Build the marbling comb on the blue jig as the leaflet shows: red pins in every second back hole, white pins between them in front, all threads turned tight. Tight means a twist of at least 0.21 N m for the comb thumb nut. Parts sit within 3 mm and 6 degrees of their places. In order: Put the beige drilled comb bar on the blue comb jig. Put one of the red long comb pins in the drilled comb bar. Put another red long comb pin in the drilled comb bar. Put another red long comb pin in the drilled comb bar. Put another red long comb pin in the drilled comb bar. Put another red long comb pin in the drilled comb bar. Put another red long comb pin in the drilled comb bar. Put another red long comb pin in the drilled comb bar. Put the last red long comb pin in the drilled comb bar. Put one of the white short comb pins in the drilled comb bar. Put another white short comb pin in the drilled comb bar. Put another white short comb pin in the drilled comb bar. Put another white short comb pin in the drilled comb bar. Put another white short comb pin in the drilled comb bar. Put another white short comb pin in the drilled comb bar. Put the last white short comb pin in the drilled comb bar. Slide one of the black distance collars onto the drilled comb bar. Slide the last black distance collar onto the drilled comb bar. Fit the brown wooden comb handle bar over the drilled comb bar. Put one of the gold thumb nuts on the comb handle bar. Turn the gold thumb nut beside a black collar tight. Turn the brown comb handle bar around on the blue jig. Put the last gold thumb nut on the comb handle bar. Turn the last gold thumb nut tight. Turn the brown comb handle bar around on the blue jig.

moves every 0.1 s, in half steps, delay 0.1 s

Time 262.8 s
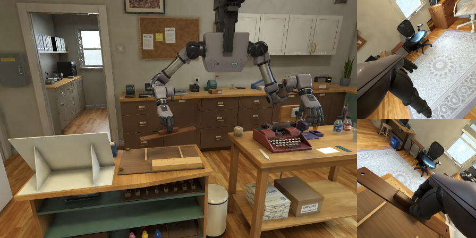C518 R485606539502600501538500408013t515532625i521559626m505560625r488542556l472540551e461558643 L667590519500600500500500600096t515512623i526395624m505394625r484394622l460398603e667579616

R494490479
hold
R500500500
hold
B501499499
B506496493
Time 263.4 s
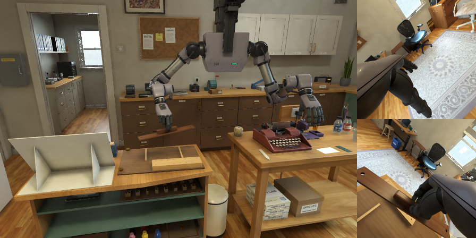C518 R484604535502600501541500409013t515532625i521559626m505560625r488542556l472540551e462559637 L667590519500600500500500600096t515512623i526395624m505394625r484394622l460398603e667579616

B515490483
B525482471
B533475460
B540470451
B546467445
